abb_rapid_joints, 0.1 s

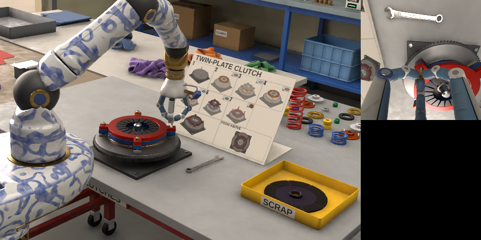R joints 27 47 39 92 -34 54 -130, 569 -8 122, 0 0 -100, -90 44 1, 8, tips 0 -12 132, 10 6 131, -11 6 131. Torso joints 594. Base. Camera -734 -1134 822, 71 60 -37, 66 -75 6
MoveAbsJ [27.2,47.2,38.5,91.8,-34.3,53.6,-130.4], vmax, fine, tool0;
g_MoveTo 8.0;
Set_thumb [0.0,-12.1,131.6];
Set_index [10.5,5.7,131.5];
Set_middle [-10.6,5.5,131.4];
Set_torso [594.0];
Set_base [0.0,0.0,0.0];

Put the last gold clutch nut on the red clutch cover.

MoveAbsJ [27.1,47.6,38.2,92.2,-34.6,52.9,-130.1], vmax, fine, tool0;
g_MoveTo 0.0;
Set_thumb [0.0,-7.8,129.1];
Set_index [3.8,2.1,127.1];
Set_middle [-3.9,1.9,127.0];
